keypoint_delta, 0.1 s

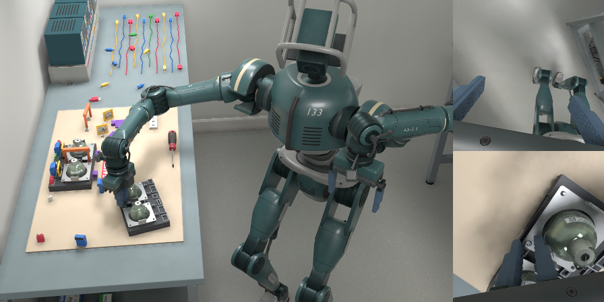R -337 1288 1407, 0 100 0, 43 0 90, 16. L 308 1015 1116, 0 100 0, -80 0 60, 110. Base. Camera 1339, 0 61 79, 100 1 0

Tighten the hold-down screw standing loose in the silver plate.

R500500500498501495502501505 L500500500 B500500500
